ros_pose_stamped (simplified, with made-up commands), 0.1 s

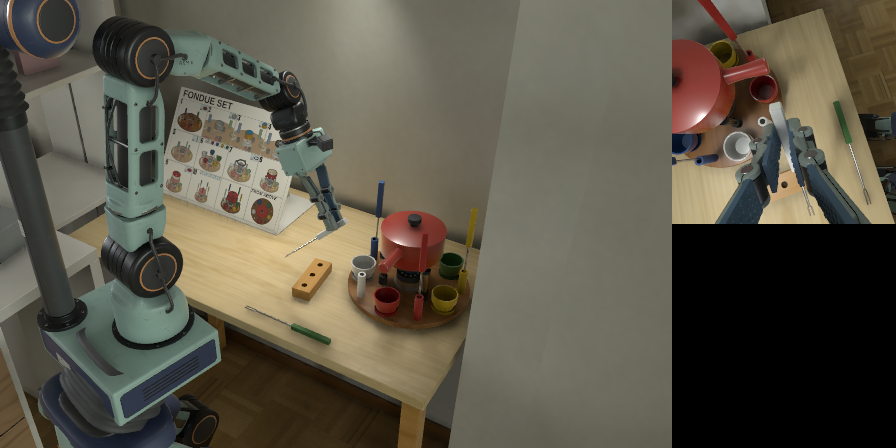R 415 -90 235, 9 -44 -89, -98 -21 0, 11. Base. Camera -423 -888 997, 61 57 -56, 69 -72 1
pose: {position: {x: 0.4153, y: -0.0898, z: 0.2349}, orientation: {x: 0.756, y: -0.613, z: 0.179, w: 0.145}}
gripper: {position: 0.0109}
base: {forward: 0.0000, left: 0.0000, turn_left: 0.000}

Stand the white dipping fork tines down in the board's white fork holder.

pose: {position: {x: 0.4301, y: -0.0937, z: 0.2568}, orientation: {x: 0.738, y: -0.599, z: 0.240, w: 0.195}}
gripper: {position: 0.0000}
base: {forward: 0.0000, left: -0.0001, turn_left: 0.000}
